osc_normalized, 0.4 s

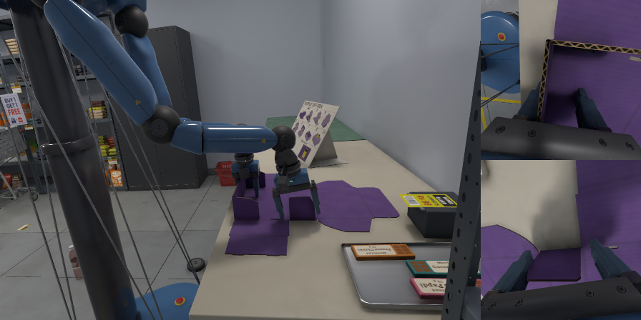R 591 -146 833, 18 -3 -98, -97 15 -18, 94. L 444 56 814, 3 0 -100, 99 -16 3, 50. Base. Camera 460 -880 1222, -4 96 -28, 100 1 -9

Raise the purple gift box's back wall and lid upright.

[-0.112, 0.019, 0.115, -0.043, -0.300, -0.006, -1.00, 0.000, 0.000, 0.000, 0.000, 0.000, 0.000, -0.06, 0.000, 0.000, 0.000]
